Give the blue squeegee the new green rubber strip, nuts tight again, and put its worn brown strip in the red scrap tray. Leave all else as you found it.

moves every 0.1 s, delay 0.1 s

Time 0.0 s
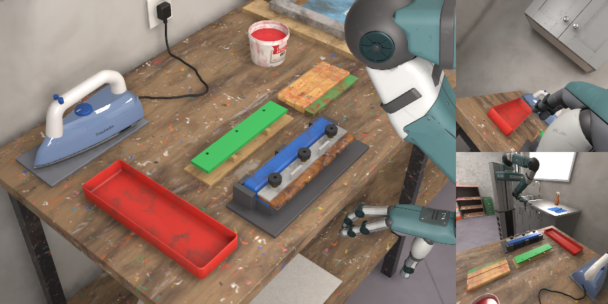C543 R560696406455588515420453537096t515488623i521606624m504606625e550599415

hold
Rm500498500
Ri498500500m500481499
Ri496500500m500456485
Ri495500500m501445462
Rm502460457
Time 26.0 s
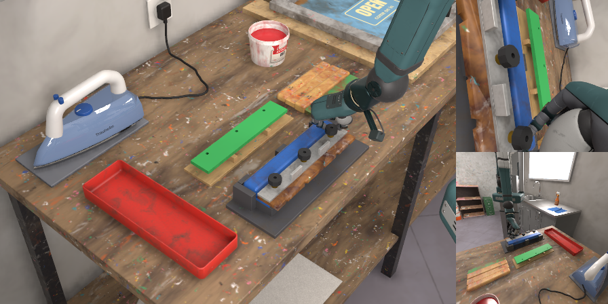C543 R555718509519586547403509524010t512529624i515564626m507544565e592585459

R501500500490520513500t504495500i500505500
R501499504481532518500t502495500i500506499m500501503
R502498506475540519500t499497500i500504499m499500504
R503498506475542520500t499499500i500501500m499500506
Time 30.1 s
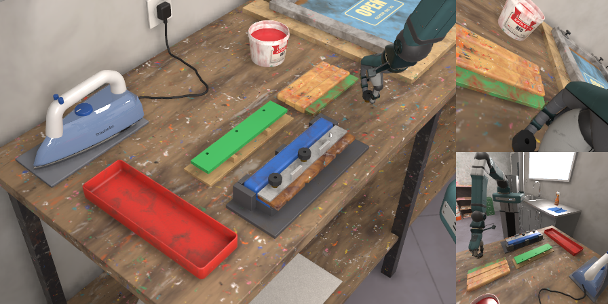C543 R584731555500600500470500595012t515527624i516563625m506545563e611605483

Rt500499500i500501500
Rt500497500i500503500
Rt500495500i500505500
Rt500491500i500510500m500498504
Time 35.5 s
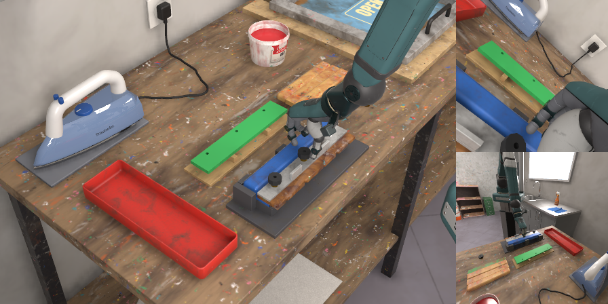C543 R539719495500600499429500570024t517518625i515570625m506543574e586585454

R513500477501498500500t498505499
R493499482500496500500t500501500
R484501483500495500500t502499500i501499500
R484501480500494500500
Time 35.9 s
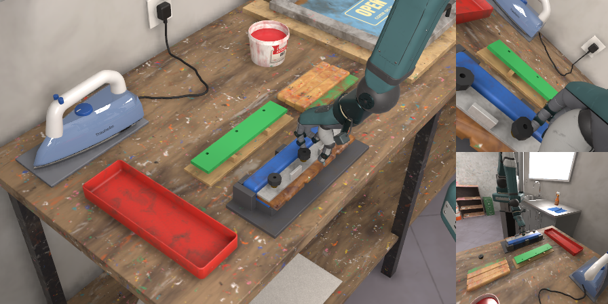C543 R543718489500600500427500569019t514525624i514575626m506543574e587582453

R479501494t501499500i502492499
R473500514i502490499
R487500522499502500500i500496499
R507500517499504500500i499500500
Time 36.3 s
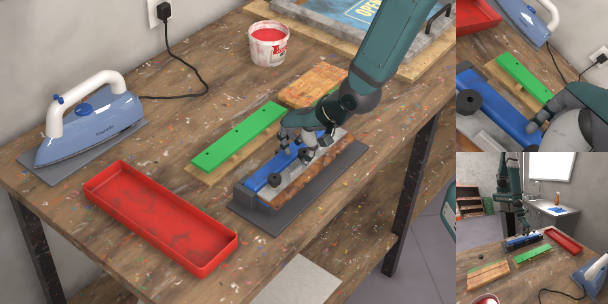C543 R534719489500600500424500565017t516524624i516569625m506543574e584584451

R516499517500505500500t498501500
R516499519501505500500
R521500505i500501500
R526500485t493509499
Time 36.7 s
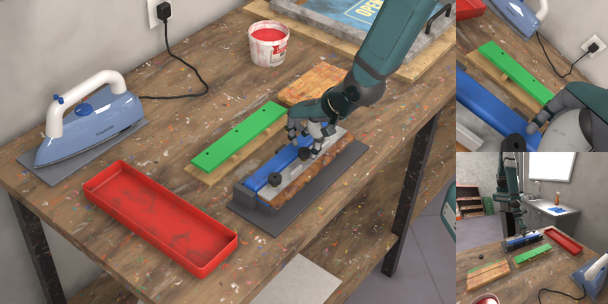C543 R540719495500600500429500570024t517518625i515569625m506543574e586585454

R513500477500499500500t497505499
R493499482500496500500t500501500
R484501483500494500500t502499500
R483501480500494500500i502495500
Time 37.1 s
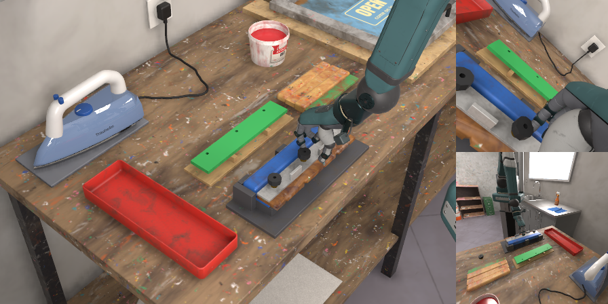C543 R542719488500600500426499568021t514524624i513577626m506543574e586582452

R478500494i502492500
R474500514i502490499
R487500522499502500500i500496499
R507500517499504500500i499500500
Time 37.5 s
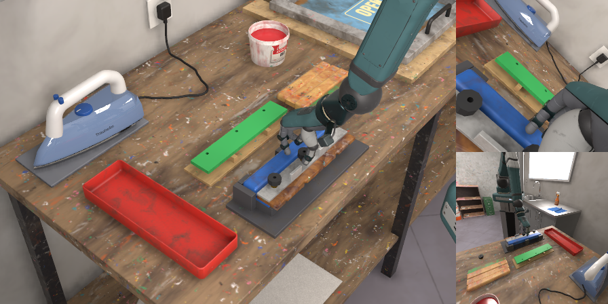C543 R534719489500600500424500565018t516523624i516568625m506543574e584584451

R516499517500505500500
R516499519501504500500t494503500
R521500505501503500500t493507499i500501500
R525500485t494510499
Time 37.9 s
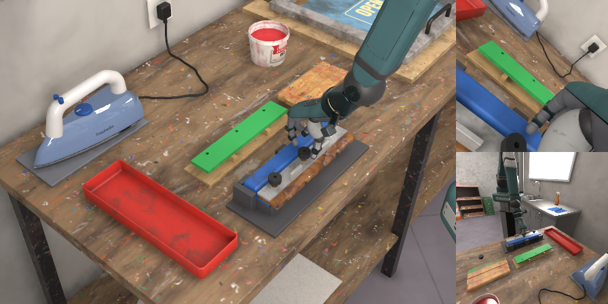C543 R540719495500600500429500570023t516518625i515569625m506543574e586585454

R513500477500499500500t498505499
R493499482500496500500t501500500
R484501483500494500500
R484501480500494500500i502495499
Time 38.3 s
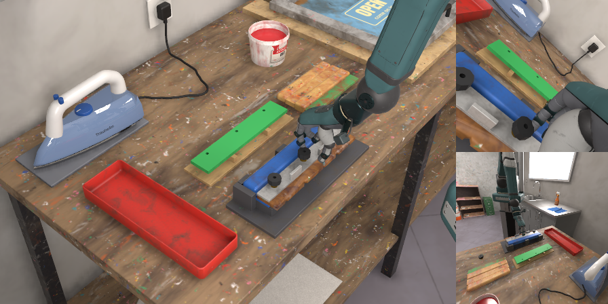C543 R543719489499600500427500568019t514525624i514575626m506543574e587582453

R479500494t501499500i502492499
R473499514i502490499
R487500522499502500500i500496500
R507501517500504500500i499500500
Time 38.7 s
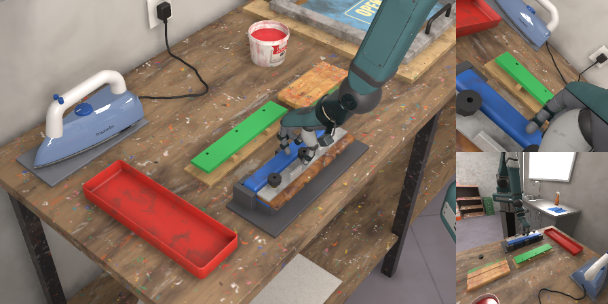C543 R534719489500600500424500565018t516523624i516569625m506543574e584584451

R516499517500505500500
R516500519500505500500i500501500
R521500505t493506499
R526500485t493510499
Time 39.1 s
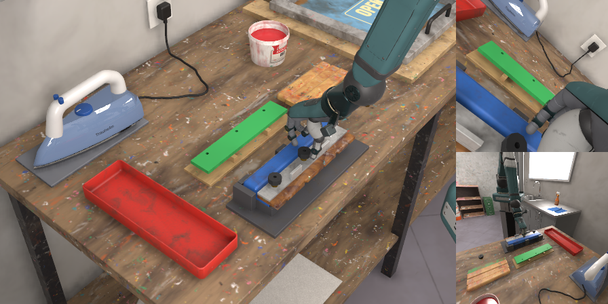C543 R539719495500600499429500571024t517518625i515569625m506543574e586585454

R513499477501498500500t498505499
R493499482500496500500t500501500
R484501483500494500500t502499500
R483501480500494500500
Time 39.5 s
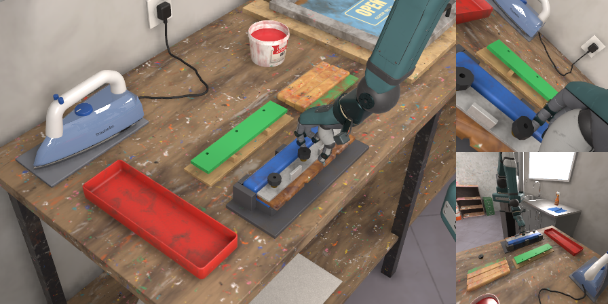C543 R543718489500600500427500569019t514525624i514575626m506544574e587582453

R478501493i502492499
R473500514i501490499
R487500522499502500500i500496500
R508500518500504500500i500500501
